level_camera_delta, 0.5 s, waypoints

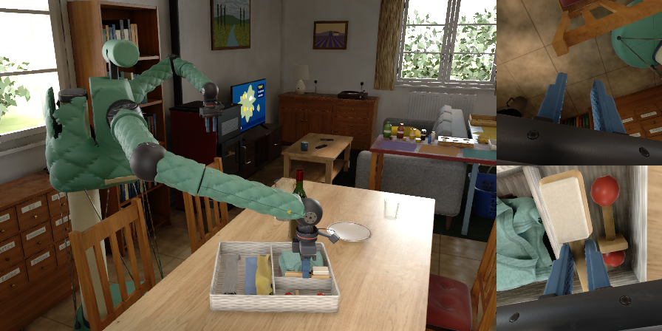R 182 719 1162, 0 100 0, -2 0 -100, 15. L -201 479 2191, 0 100 0, -85 0 -52, 29. Base. Camera 811, 0 30 95, 100 0 0

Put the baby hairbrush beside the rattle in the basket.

R500525500500499500485 L500500500500499500500 B500500500
